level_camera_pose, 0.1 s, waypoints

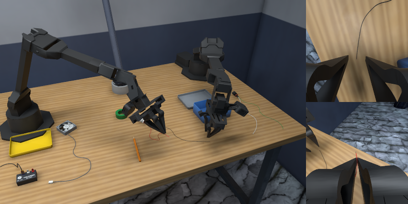R 33 570 669, 53 75 -40, -59 -2 -81, 1. L 214 650 755, -12 99 -1, -3 0 100, 34. Camera 699, 0 56 83, 100 0 0
R508642417553575460441498419001 L554662439488599499497500600034

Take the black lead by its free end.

R508643417553575460441499419002 L554663439491600500498500600027
